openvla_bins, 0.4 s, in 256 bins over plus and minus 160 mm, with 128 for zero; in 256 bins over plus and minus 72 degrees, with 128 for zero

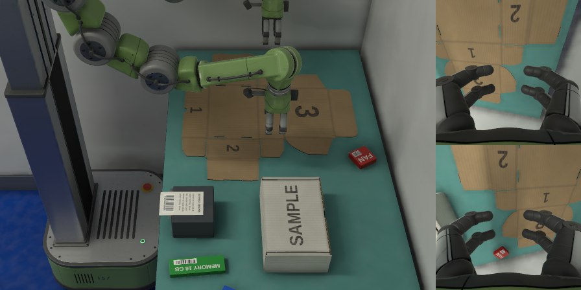R 159 -72 1707, 1 51 86, 3 -86 51, 46, tips 18 -31 130, 18 31 131, -18 31 131, -18 -31 131. L 168 -334 1948, -1 81 58, 3 -58 81, 45, tips 18 31 131, 18 -31 130, -18 -31 130, -18 30 130. Base. Camera 1355, 0 -68 -74

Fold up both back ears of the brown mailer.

128 150 152 128 128 128 93 128 128 128 128 128 128 128 128 128 128 128 128 128 151 151 128 128 128 92 128 128 128 128 128 128 128 128 128 128 128 128 128 128 128
